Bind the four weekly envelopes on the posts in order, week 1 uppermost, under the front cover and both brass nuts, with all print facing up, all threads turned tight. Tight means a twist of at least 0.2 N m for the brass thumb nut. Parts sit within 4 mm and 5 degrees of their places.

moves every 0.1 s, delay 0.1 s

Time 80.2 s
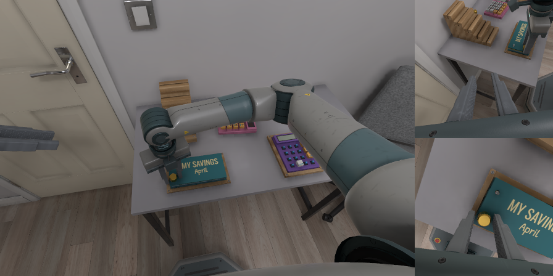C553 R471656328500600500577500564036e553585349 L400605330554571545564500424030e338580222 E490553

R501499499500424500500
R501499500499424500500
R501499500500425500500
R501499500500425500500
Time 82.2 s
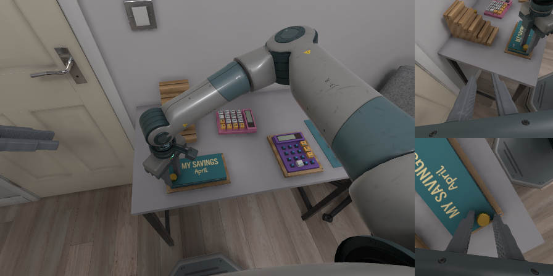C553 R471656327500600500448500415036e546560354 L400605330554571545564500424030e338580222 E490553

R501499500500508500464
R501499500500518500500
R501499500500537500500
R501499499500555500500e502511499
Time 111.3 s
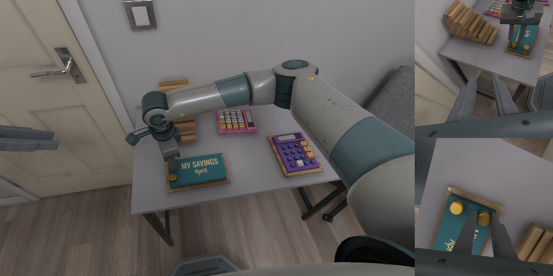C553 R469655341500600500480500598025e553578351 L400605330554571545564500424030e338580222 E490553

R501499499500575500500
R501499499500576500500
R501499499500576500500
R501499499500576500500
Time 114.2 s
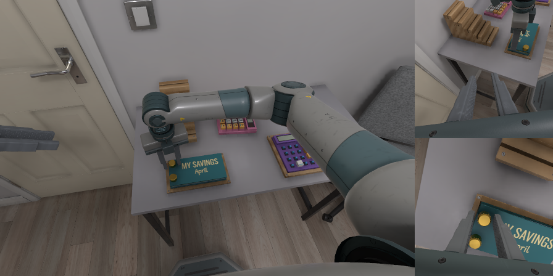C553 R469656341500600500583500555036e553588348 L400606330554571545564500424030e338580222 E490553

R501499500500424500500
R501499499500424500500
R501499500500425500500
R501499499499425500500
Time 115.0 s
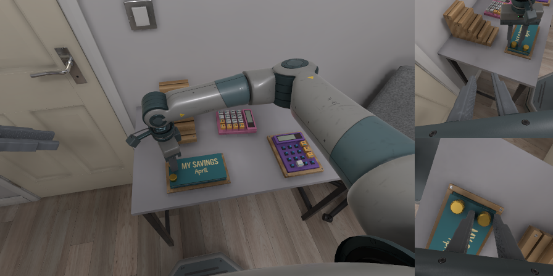C553 R469656341500600500437500577036e552575352 L400606330554571545564500424030e338580222 E490553

R501499500500425500500
R501499499500425500500
R501499499500425500500
R501499499500425500500
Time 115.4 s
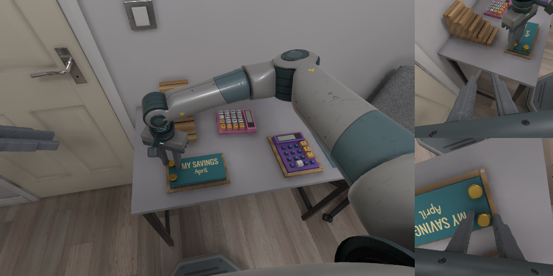C553 R469656341500600500400500505036e551570353 L400606330554571545564500424030e338580222 E490553

R501499499500424500500
R501498500500424500500
R501499500500424500500
R501499500500425500500e495484502
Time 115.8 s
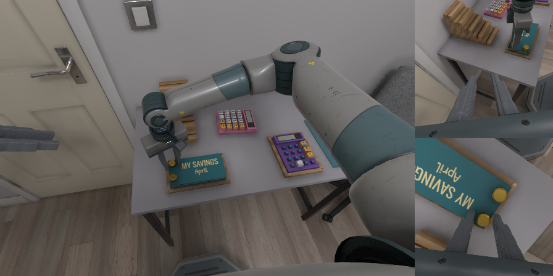C553 R469656341500600500429500429036e550566354 L400606330554571545564500424030e338580222 E490553

R501499499500430500500
R501499499500449500500
hold
hold
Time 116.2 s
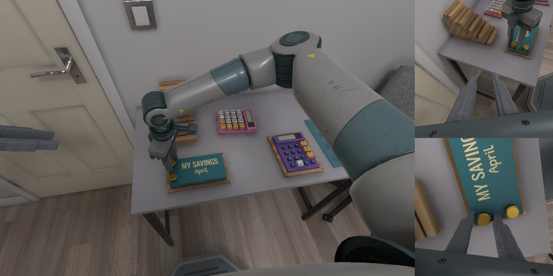C553 R469655341500600500481500402036e549562354 L400605330554571545564500424030e338580222 E490553

hold
R501499499500499500500
hold
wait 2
R501499499500508500464
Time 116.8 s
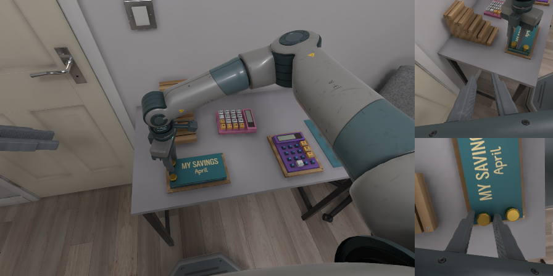C553 R469655341500600500487500401036e549562354 L400605330554571545564500424030e338580222 E490553

R501499499500518500500
R501499499500537500500
R501499499500555500500
R501499499500567500500
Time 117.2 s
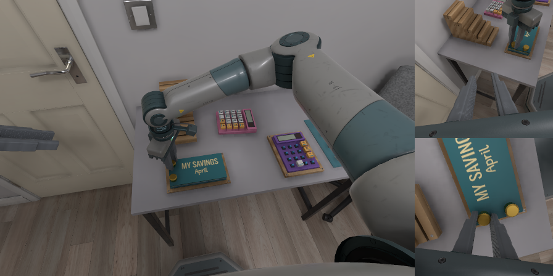C553 R469655341500600500456500410025e549563354 L400605330554571545564500424030e338580222 E490553

R501499499500573500500
R501499499500575500500
R501499499500576500500
R501499499500576500500
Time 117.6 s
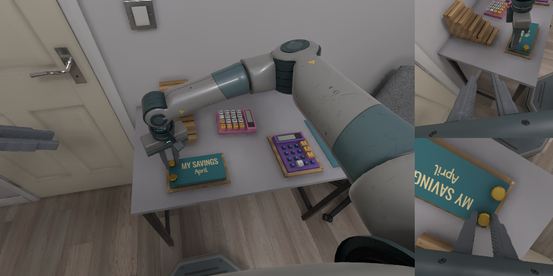C553 R469655341500600500405500470025e551568353 L400605330554571545564500424030e338580222 E490553

R501499500500575500500
R501499500500575500500
R501499500500575500500
R501499499500576500500
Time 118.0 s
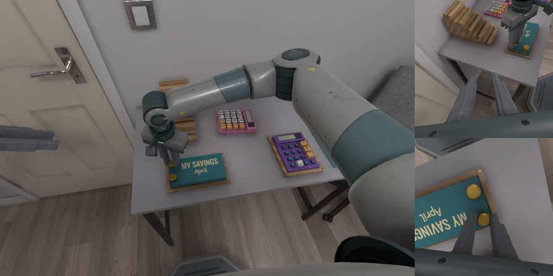C553 R469655341500600500409500541025e552571353 L400605330554571545564500424030e338580222 E490553

R501499499500576500500
R501499499500576500500
R501499499500575500500
R501499499500575500500
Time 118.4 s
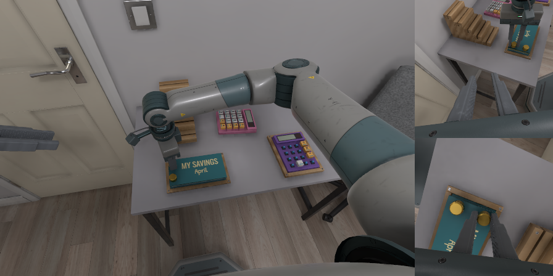C553 R469655341500600500469500595025e553577352 L400605330554571545564500424030e338580222 E490553

R501499499500576500500
R501499499500576500500
R501499499500576500500
R501499499500575500500e500518494
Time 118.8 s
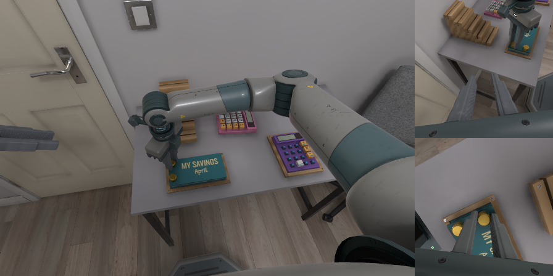C553 R469655341500600500559500581025e553584350 L400605330554571545564500424030e338580222 E490553

R501499499500575500500
R501499499500576500500
R501499499500576500500
R501499499500576500500
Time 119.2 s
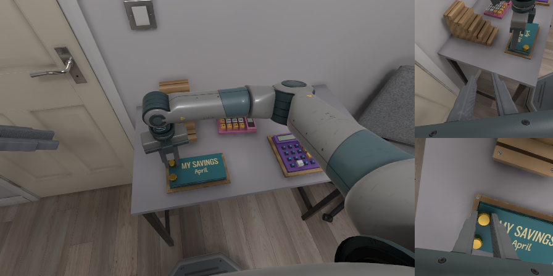C553 R469655341500600500599500511025e554591347 L400605330554571545564500424030e338580222 E490553

R501499499500575500500
R501499499500575500500
R501500499500570500500
R501499499500551500500
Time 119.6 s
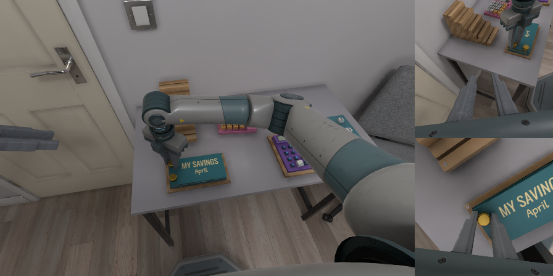C553 R469655341500600500576500435025e553598344 L400605330554571545564500424030e338580222 E490553

R501499499500529500500
hold
hold
hold
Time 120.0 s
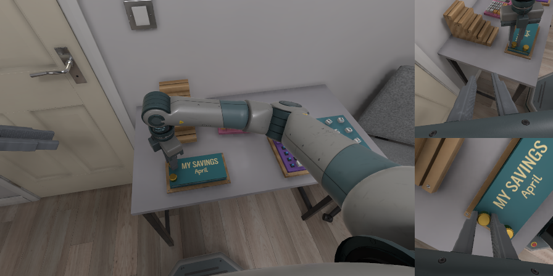C553 R469655341500600500557500418025e553601342 L400605330554571545564500424030e338580222 E490553

hold
R501499499500492500511
R501499499500482500500
R501499500500463500500
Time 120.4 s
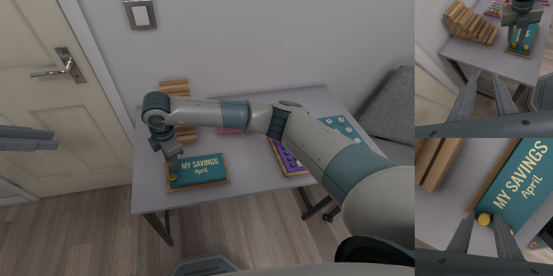C553 R469655341500600500562500422036e553600343 L400605330554571545564500424030e338580222 E490553

R501500500500446500500
R501499500500433500500
R501499499500427500500
R501499499500425500500
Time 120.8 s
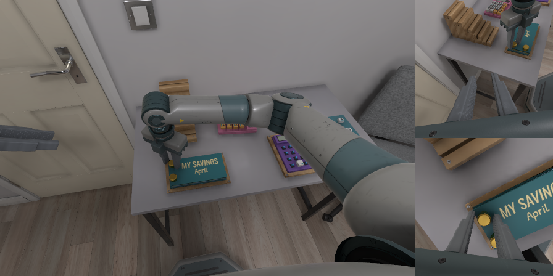C553 R469656341500600500594500466036e553596345 L400605330554571545564500424030e338580222 E490553

R501499499499425500500
R501499499499425501500
R501499499499425501500
R502499499500425501500
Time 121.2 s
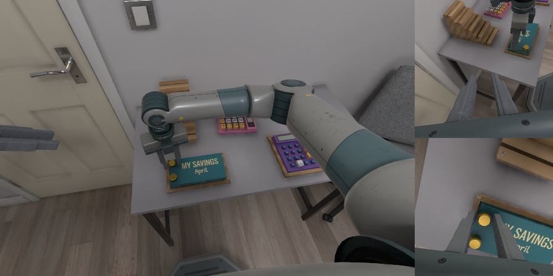C553 R469656341500600500583500555036e553587349 L400605330554571545564500424030e338580222 E490553

R502498500500424500500
R501499500500424500500
R500499500500424500500
R501499499500425500500
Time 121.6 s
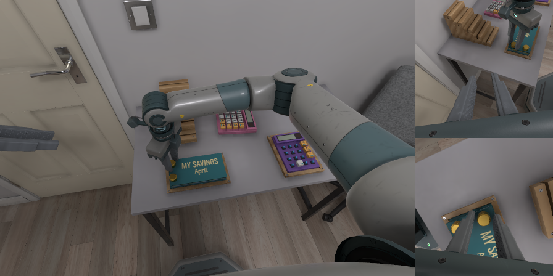C553 R469656341501600500515500599036e553580351 L400605330554571545564500424030e337580222 E490553

R501499499500425501500
R501498499500425500500
R501499499499424500500
R501499499500424500500e495480504
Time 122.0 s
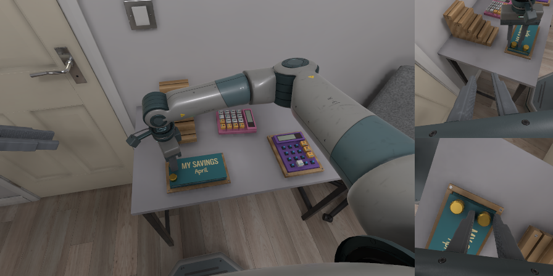C553 R469656341500600500437500578036e552575352 L400605330554571545564500424030e338580222 E490553

R501499499500424500500
R501499499500425500500
R501499499500425500500
R501499499500425500500
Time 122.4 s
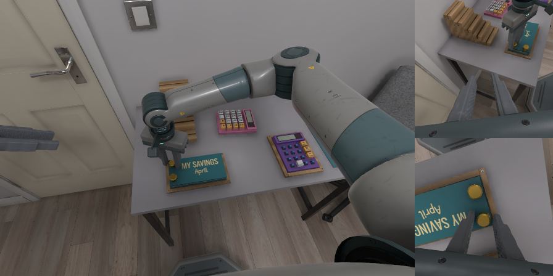C553 R469656341500600500400500505036e551569353 L400605330554571545564500424030e338580222 E490553

R501499500500425500500
R501499499500425500500
R501499500500430500500
R501499499500449500500
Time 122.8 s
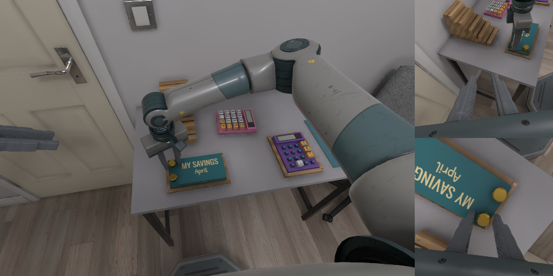C553 R469656341500600500428500431036e550565354 L400605330554571545564500424030e338580222 E490553

R501499499500471500500
hold
hold
hold
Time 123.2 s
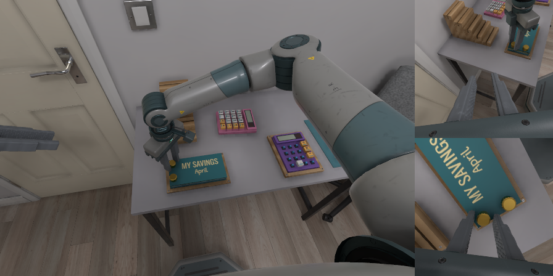C553 R469656341500600500448500415036e549564354 L400605330554571545564500424030e338580222 E490553

hold
R501499500500508500464
R501499499500518500500
R501499499500537500500
R501499499500555500500
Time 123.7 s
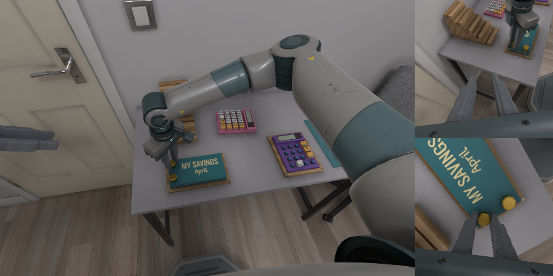C553 R469656341500600500442500418025e549564354 L400605330554571545564500424030e338580222 E490553

R501499499500567500500
R501499499500573500500
R501499499500575500500
R501499499500575500500
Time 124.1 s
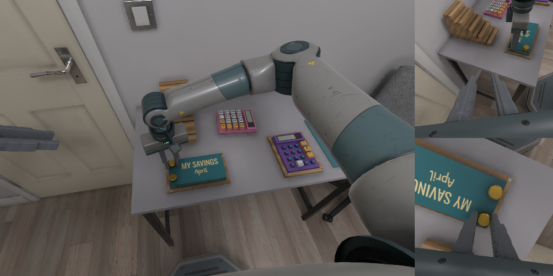C553 R469656341500600500402500480025e551569353 L400605330554571545564500424030e338580222 E490553

R501499499500576500500
R501499499500576500500
R501499499500576500500
R501499499500575500500e502514497
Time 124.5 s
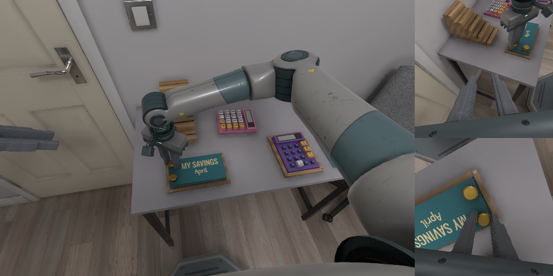C553 R469656341500600500420500560025e552574352 L400605330554571545564500424030e338580222 E490553

R501499499500575500500
R501499499500575500500
R501499499500576500500
R501499499500576500500
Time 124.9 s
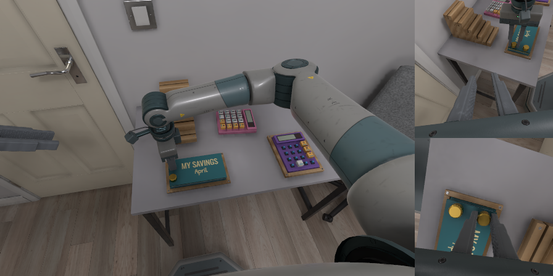C553 R469656341500600500479500598025e552577352 L400605330554571545564500424030e338580222 E490553

R501499499500576500500
R501499499500575500500
R501499499501575500500
R501499499501576500500
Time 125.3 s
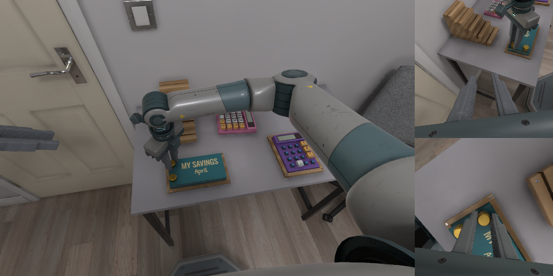C553 R469656341500600499567500574025e553585349 L400605330554571545564500424030e338580222 E490553

R501499500501576500500
R501499499500576500500
R501499499500575500500
R501499499500575500500
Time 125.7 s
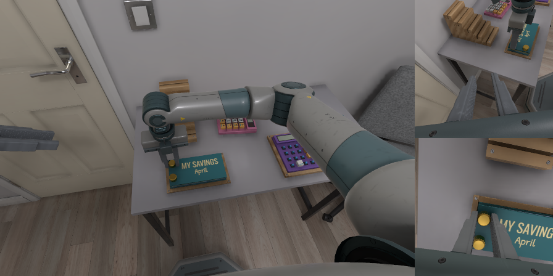C553 R469656341500600500600500500025e554592346 L400605330554571545564500424030e338580222 E490553

R501499499500575500500
R501499499500571500500
R501499499500551500500
R501499499500529500500
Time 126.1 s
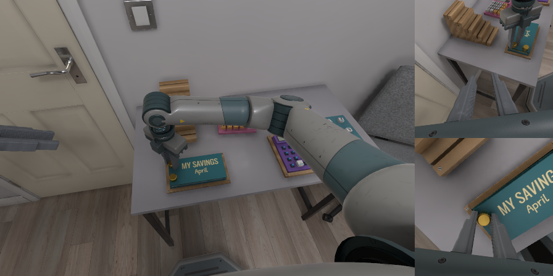C553 R469656341500600500569500428025e553600343 L400605330554571545564500424030e338580222 E490553

hold
hold
hold
hold
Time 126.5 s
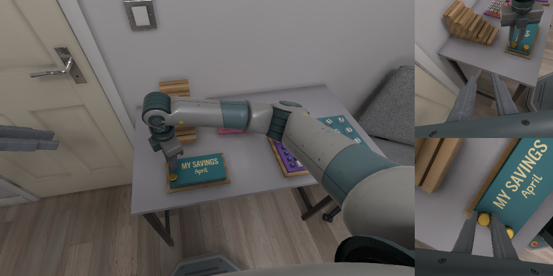C553 R469656341500600500557500418025e553601342 L400605330554571545564500424030e338580222 E490553

R501499499500492500511
R501499499500482500500
R501499500500463500500
R501499500500446500500
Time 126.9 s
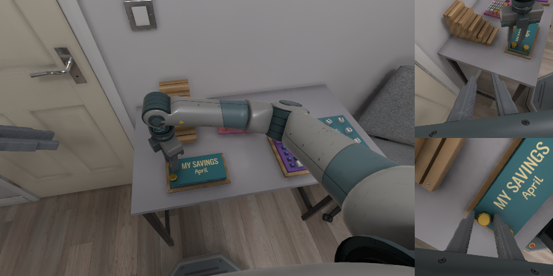C553 R469656341500600500565500424036e553599343 L400605330554571545564500424030e338580222 E490553

R501499500500433500500
R501499499500427500500
R501499499500425500500
R502499499500425500500
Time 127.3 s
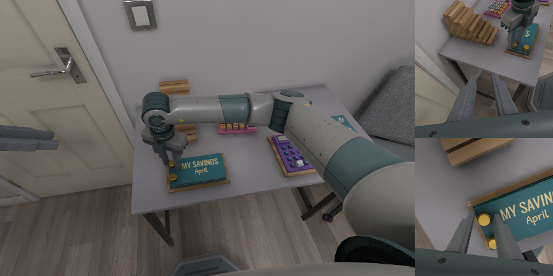C553 R469656341501600500599499486036e553592347 L400605330554571545564500424030e338580222 E490553

R501499500500425501500
R501499499499424501500
R501499499499424501500e498476508
R501499499500424500500
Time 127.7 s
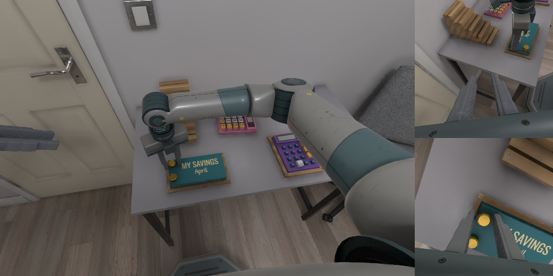C553 R469656341500600500577500564036e553585349 L400605330554571545564500424030e338580222 E490553

R501499500500425500500
R501499499500425500500
R501498500500425500500
R501499499500424500500
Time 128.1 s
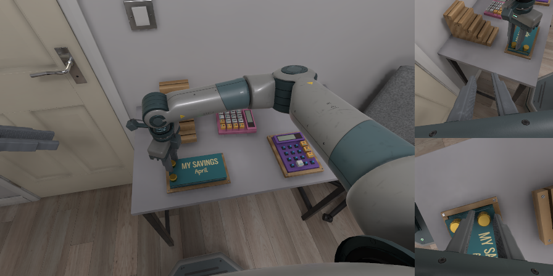C553 R469656341500600500505500600036e552578351 L400605330554571545564500424030e338580222 E490553

R501499499500424500500
R501499499499424500500
R501499499499425500500
R501499499499425500500
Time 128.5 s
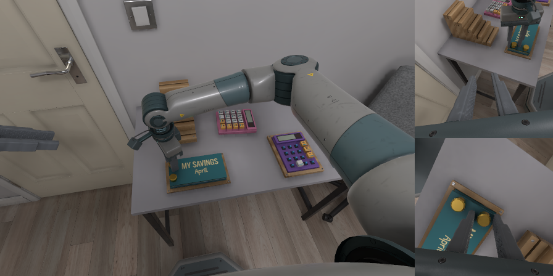C553 R469656341500600500429500570036e551573353 L400605330554571545564500424030e338580222 E490553

R501499499500425501500
R501499500500425501500
R501499499500424500500
R501498500500425500500
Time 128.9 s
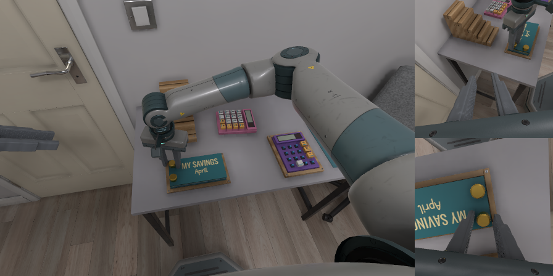C553 R469656341500600500400500495036e551568353 L400605330554571545564500424030e338580222 E490553

R501499499500425500500
R501499500500430500500
R501499499500449500500
R502499499500471500500
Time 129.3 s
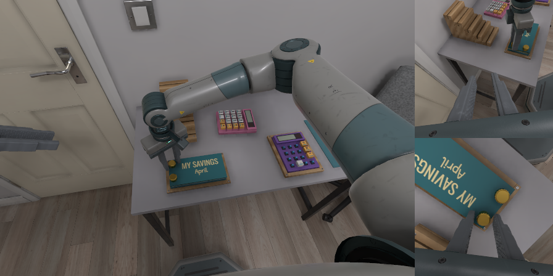C553 R469656341500600500428500431036e550565354 L400605330554571545564500424030e338580222 E490553

hold
hold
hold
hold
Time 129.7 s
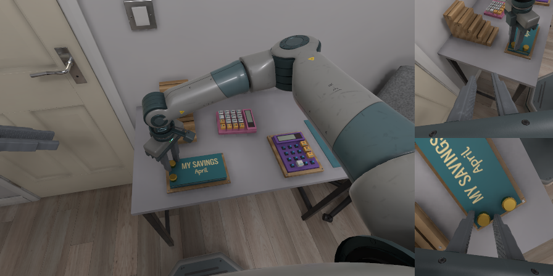C553 R469656341500600500448500415036e550564354 L400605330554571545564500424030e338580222 E490553

R500499499500508500464
R500499499500518500500
R501499499500537500500
R501499499500555500500e501507499
